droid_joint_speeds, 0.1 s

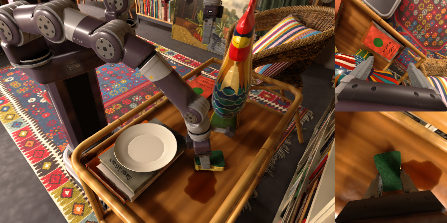R joints -19 80 9 43 8 36 154, 612 23 682, 18 15 -97, 63 -78 -1, 48. L joints 32 4 34 96 1 46 -7, 364 377 930, 0 -1 -100, -43 90 -1, 94. Torso joints 631. Camera 805 -414 1284, -48 59 -65, 77 64 1

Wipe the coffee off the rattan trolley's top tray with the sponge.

[0.16, -0.12, 0.10, 0.14, 0.02, -0.11, -0.02, 0.52, -0.01, 0.00, 0.00, 0.00, 0.00, 0.00, 0.01, 0.00, 0.000]
